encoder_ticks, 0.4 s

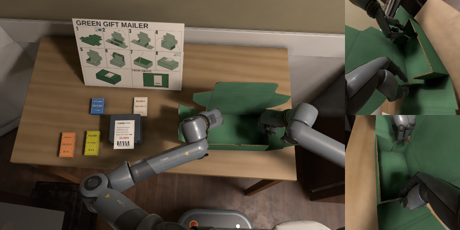R joints 37 61 -54 118 65 -63 13, 489 -136 55, -23 -13 -96, 64 73 -25, 0, tips 14 40 123, 24 50 122, 6 45 64, -14 42 56. L joints 32 59 -57 125 34 -52 -1, 521 97 78, 35 19 -92, -38 92 5, 6, tips 15 -27 123, 24 -55 125, 6 -45 66, -13 -42 58. Torso joints 660. Base. Camera 125 204 1213, 35 2 -94, 3 -100 -2
2472,2745,1433,3395,2783,1327,2196,0,14,40,123,24,50,122,6,45,64,-14,42,56,2417,2715,1400,3469,2437,1452,2041,6,15,-27,123,24,-55,125,6,-45,66,-13,-42,58,660,0,0,2048

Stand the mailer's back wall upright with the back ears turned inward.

2471,2739,1427,3383,2787,1327,2190,0,19,57,116,23,39,118,6,45,64,-13,42,56,2434,2817,1537,3539,2731,1431,2091,22,17,-20,124,26,-73,125,6,-44,74,-13,-40,66,660,0,0,2048
